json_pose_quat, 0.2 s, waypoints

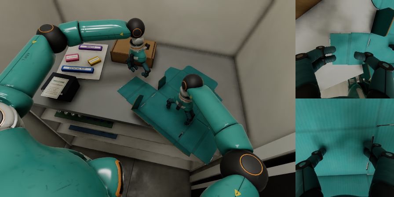R 545 -27 18, 2 -1 -100, 0 -100 1, 97, tips 0 -57 145, 12 57 146, -12 57 146. L 557 247 86, 0 -10 -99, 1 -99 10, 40, tips 0 30 129, 12 -27 131, -12 -28 130. Base. Camera 156 -113 667, 45 32 -83, 66 -75 7
{"right": {"position": [0.545, -0.027, 0.018], "rotation": [0.003, 1.000, 0.000, 0.009], "gripper": 0.097, "thumb": [0.000, -0.057, 0.145], "index": [0.012, 0.057, 0.146], "middle": [-0.012, 0.057, 0.146]}, "left": {"position": [0.557, 0.247, 0.086], "rotation": [0.052, 0.999, 0.003, 0.001], "gripper": 0.040, "thumb": [0.000, 0.030, 0.129], "index": [0.012, -0.027, 0.131], "middle": [-0.012, -0.028, 0.130]}, "base": [0.000, 0.000, 0.000]}

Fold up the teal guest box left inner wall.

{"right": {"position": [0.545, -0.030, 0.000], "rotation": [0.010, 1.000, 0.000, 0.006], "gripper": 0.082, "thumb": [0.000, -0.055, 0.146], "index": [0.012, 0.055, 0.147], "middle": [-0.012, 0.055, 0.147]}, "left": {"position": [0.517, 0.278, 0.016], "rotation": [0.051, 0.999, 0.003, -0.005], "thumb": [0.000, 0.029, 0.129], "index": [0.012, -0.028, 0.130]}}
